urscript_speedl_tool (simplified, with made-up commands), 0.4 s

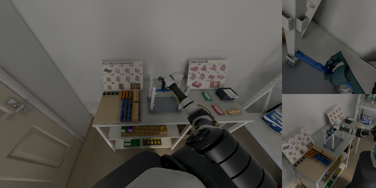R 204 586 627, -8 99 -8, -4 8 100, 8, tips 14 34 124, 24 57 125, 6 58 125, -10 43 56, -22 42 51. Base. Camera 712, 0 71 70, 100 0 0

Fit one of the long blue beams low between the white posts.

speedl(in_tool([0.005, -0.003, -0.047, 0.00, 0.00, 0.00]), a=5)
rq_move(206)
set_thumb([0.000, -0.023, 0.003])
set_index([0.001, 0.019, 0.003])
set_middle([0.000, 0.019, 0.003])
set_ring([0.000, 0.000, 0.000])
set_little([0.000, 0.000, 0.000])
set_base([0.000, 0.000, 0.000])
